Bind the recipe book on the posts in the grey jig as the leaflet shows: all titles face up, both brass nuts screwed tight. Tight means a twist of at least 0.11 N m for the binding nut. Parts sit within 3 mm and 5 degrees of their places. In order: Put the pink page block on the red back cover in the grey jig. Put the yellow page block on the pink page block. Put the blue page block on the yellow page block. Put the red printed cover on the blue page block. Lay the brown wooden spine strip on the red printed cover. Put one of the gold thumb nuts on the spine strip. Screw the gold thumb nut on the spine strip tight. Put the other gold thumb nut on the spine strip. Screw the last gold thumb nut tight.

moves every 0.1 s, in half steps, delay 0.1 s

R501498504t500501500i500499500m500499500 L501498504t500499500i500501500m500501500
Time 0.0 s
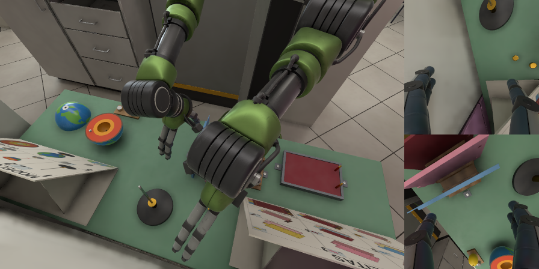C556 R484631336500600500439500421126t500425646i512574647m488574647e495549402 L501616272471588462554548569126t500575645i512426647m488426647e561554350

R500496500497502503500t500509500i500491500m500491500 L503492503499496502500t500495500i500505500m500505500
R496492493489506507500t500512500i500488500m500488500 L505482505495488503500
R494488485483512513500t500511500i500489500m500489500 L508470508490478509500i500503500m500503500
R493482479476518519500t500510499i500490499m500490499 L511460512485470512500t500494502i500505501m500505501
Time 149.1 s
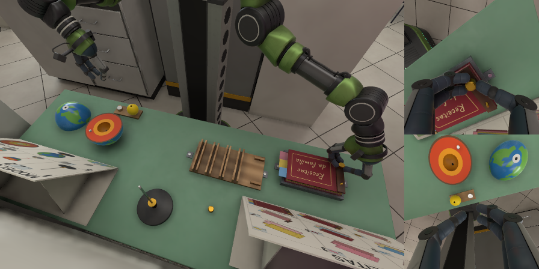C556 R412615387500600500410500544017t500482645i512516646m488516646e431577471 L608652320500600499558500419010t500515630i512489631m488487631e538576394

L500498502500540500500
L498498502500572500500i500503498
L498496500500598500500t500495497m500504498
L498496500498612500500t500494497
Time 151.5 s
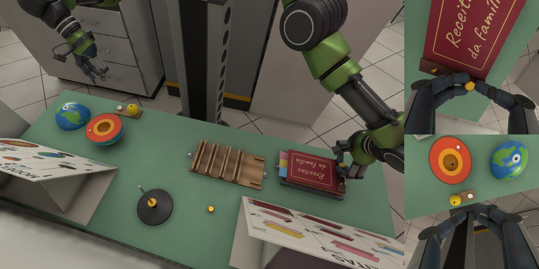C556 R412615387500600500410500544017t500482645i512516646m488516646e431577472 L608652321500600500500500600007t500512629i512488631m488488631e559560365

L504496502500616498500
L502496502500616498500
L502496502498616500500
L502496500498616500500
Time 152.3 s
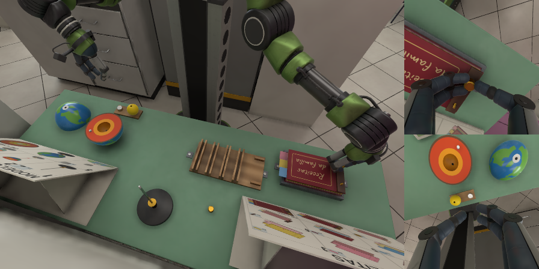C556 R412615387500600500410500544017t500482645i512516646m488516646e431577472 L609652321499600500600501506007t500512629i512488631m488487631e542573385

L498498500498610498500
L498496502498588498500
L500496504498562498500t500497498i500503498m500504498
Lt500499500i500501500m500501500
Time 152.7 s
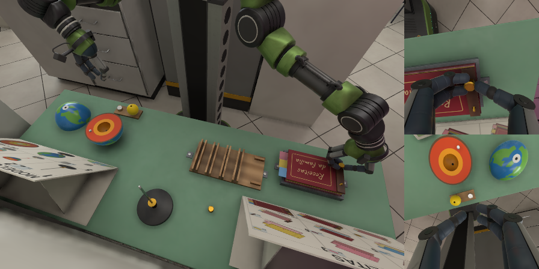C556 R412615387500600500410500544017t500482645i512516646m488516646e431577471 L609652320500600500585500447007t500512629i512488631m488487631e538576392

L500496504498508500500t500501500i500499500m500499500
L498494504498484500500t500502500i500497500m500497500
L498494504500460500500t500504499i500496499m500496499
L498494504500428500500t500505499i500494499m500495499
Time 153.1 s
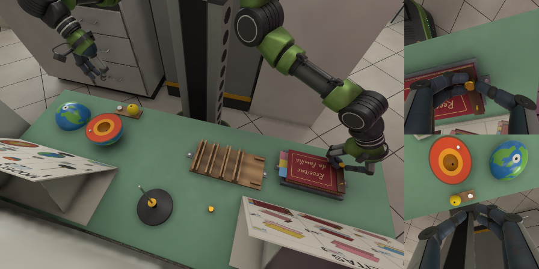C556 R412615387500600500410500544017t500482645i512516646m488516646e431577471 L609651320500600500581500442010t500514630i512487631m488486632e538576393

L498496504500404500500t500508500i500493500m500494500
L500498504500384500500t500505500i500495500m500496500
L502498502502374500500
L502496502502368498500
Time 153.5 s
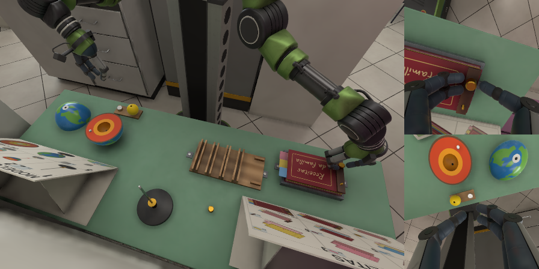C556 R412615387500600500410500544017t500482645i512516646m488516646e431577472 L608651321499600499600501500024t500521629i512480631m488480631e539575389

L500496502502366498500
L498496504502366498500
L498496504502368500500
L496496504502368502500
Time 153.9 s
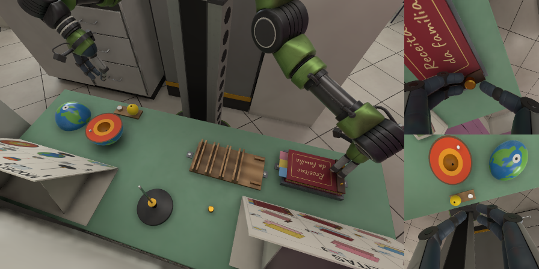C556 R412615387500600500410500544017t500482645i512516646m488516646e431577472 L609651321501600499569500572025t500522629i512479630m488480631e547570377

L496496504502366502500
L496496504502366504500
L496494504502366504500
L496494504500368504500
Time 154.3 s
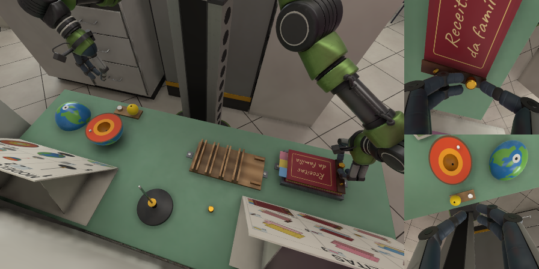C556 R412615387500600500410500544017t500482645i512516646m488516646e431577472 L608651321502600499505501600025t500522629i512479630m488480631e557561366

L496494504500366502500
L496496504500366502500
L496496502500366504500
L496496500498366504500
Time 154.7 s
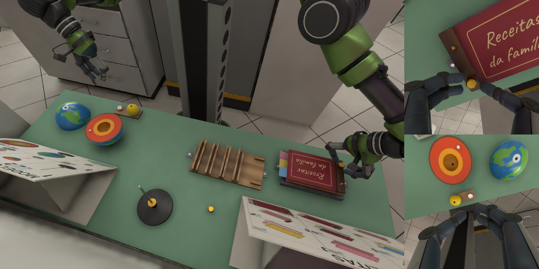C556 R412615387500600500410500544017t500482645i512516646m488516646e431577472 L608651321502600501424501565025t500522629i512479630m488480631e567555363

L496498500498368502500
L496498500498368502500
L498498500498366500500
L498498500496366500500
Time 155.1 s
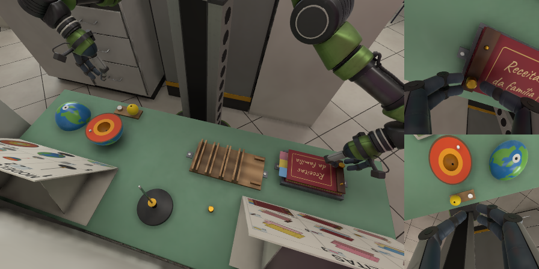C556 R412615387500600500410500544017t500482645i512516646m488516646e431577472 L608651321501600502400501500025t500522629i512479630m488480631e566560372

L498498500496366500500
L498498500496366500500
L500498500498366500500
L500498500498366498500
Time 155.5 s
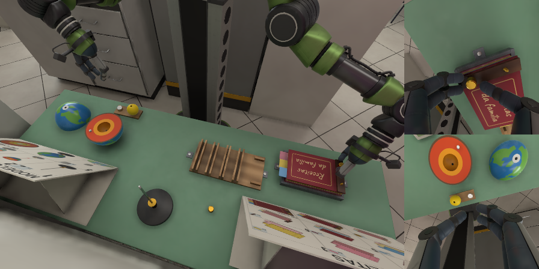C556 R412615387500600500410500544017t500482645i512516646m488516646e431577471 L608651321499600502439501421025t500522629i512479630m488480631e556569383

L500498500498368498500
L500500500498372496500
L502500502498378496500
L502500500498396496500
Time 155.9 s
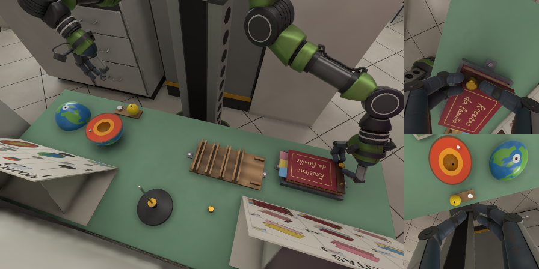C556 R412615387500600500410500544017t500482645i512516646m488516646e431577472 L608651321498600502515502401025t500522629i512479630m488480631e544574391

L502500500496420496500i500501500m500501499
L500500498498450496500t500496500i500505500m500505499
L500500500498474498500m500505500
Lt500496500i500505500m500505500
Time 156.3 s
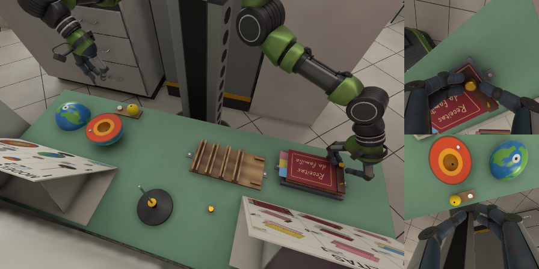C556 R412615387500600500410500544017t500482645i512516646m488516646e431577472 L608652320500600500557500417021t500520629i512482631m488482630e539576394

Lt500496500i500505500m500505500
L498498504t500496500i500505500m500505500
Lt500496500i500505500m500505500
Lt500496500i500505500m500499500
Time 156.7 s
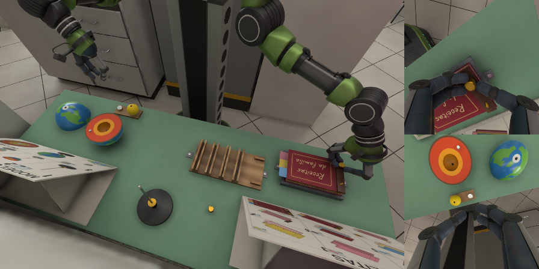C556 R412615387500600500410500544017t500482645i512516646m488516646e431577472 L608652320500600499559500419011t500515629i512487631m488487631e539576394

Lt500501500i500505500
L500498502500510500500t500498499i500501499m500502499
L500498500500526500500t500496497i500502497m500505498
L500498500500554500500t500496498i500501498m500504499
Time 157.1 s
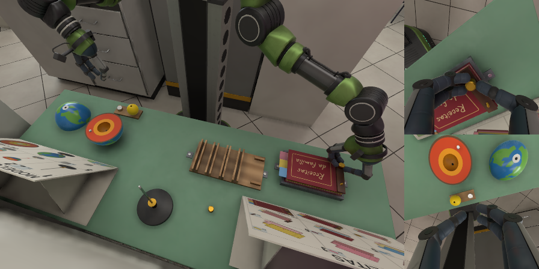C556 R412615387500600500410500544017t500482645i512516646m488516646e431577472 L608652320500600500556500417010t500515629i512489631m488487631e539576394

L498496500500582500500
L498496500500604500500i500502499
L498496500498614500500i500503499m500503499
L498496500498616500500t500496498i500503498
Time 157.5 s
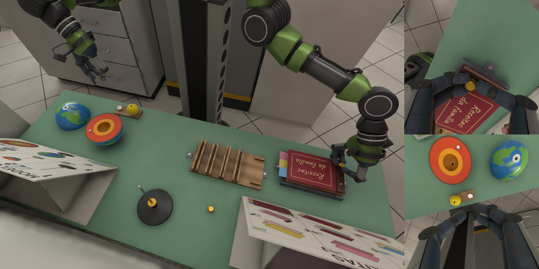C556 R412615387500600500410500544017t500482645i512516646m488516646e431577471 L608652320500600501509501400009t500514629i512489630m488488631e542575392

L498496502496618500500i500504498m500504498
L498496502498618502500t500495497
L498496502498616502500
L498494504500616502500
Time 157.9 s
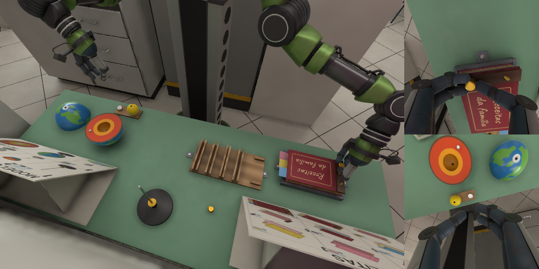C556 R412615387500600500410500544017t500482645i512516646m488516646e431577471 L608652320500600500441500419008t500514629i512489630m488488631e552571386

L496494504500616500500
L496494506500618500500
L498494506500616502500
L498494506500616502500
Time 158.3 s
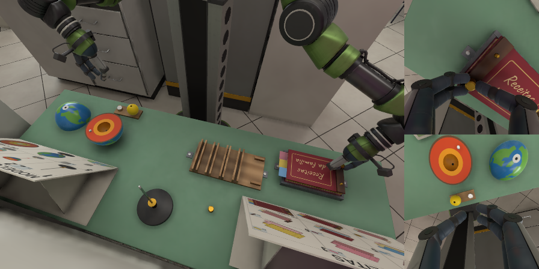C556 R412615387500600500410500544017t500482645i512516646m488516646e431577472 L608652320501600500403501477008t500514629i512489630m488488631e562564377

L498494506500616500500
L500494506500616500500
L500494506502616500500
L500494506502616500500
